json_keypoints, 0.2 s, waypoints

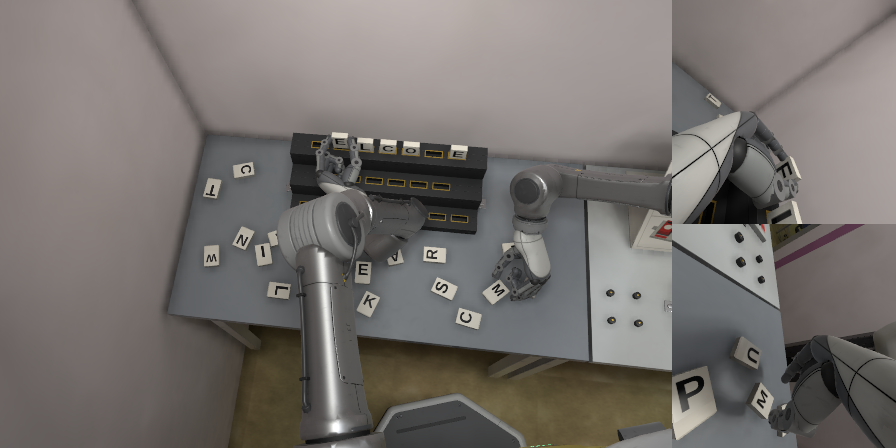R 434 -162 902, -19 51 -84, -94 -34 1, 25, tips 14 22 134, 16 79 135, 7 47 80, -11 43 71. L 783 125 1021, 95 -31 2, -31 -95 5, 16, tips 15 -29 134, 17 -73 136, 7 -48 68, -11 -46 60. Base. Camera 198 185 2088, 35 -1 -94, -19 -98 -6
{"right": {"points": [457.6, -224.0, 1002.2, 455.6, -154.7, 901.7, 413.3, -170.2, 902.0], "thumb": [13.9, 21.7, 133.8], "index": [16.2, 79.2, 135.4], "middle": [7.1, 46.7, 80.0], "ring": [-10.6, 43.5, 71.1]}, "left": {"points": [668.9, 161.6, 1018.8, 777.6, 107.8, 1021.6, 788.6, 141.8, 1019.8], "thumb": [15.0, -28.8, 134.0], "index": [16.5, -73.1, 135.6], "middle": [7.3, -48.3, 67.7], "ring": [-10.8, -46.2, 60.2]}, "base": [0.0, 0.0, 0.000]}

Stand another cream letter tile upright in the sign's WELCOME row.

{"right": {"points": [463.0, -221.6, 983.9, 457.9, -152.7, 883.2, 416.5, -170.5, 883.2], "thumb": [13.5, 21.4, 133.8], "index": [16.1, 79.3, 135.4], "middle": [7.1, 46.7, 80.1], "ring": [-10.6, 43.8, 70.4]}, "left": {"points": [668.7, 161.2, 1014.0, 779.7, 114.6, 1016.3, 786.0, 134.1, 1015.3], "thumb": [16.3, -48.4, 128.0], "index": [19.1, -53.2, 129.6], "middle": [7.3, -48.2, 67.9], "ring": [-10.8, -45.7, 60.5]}}
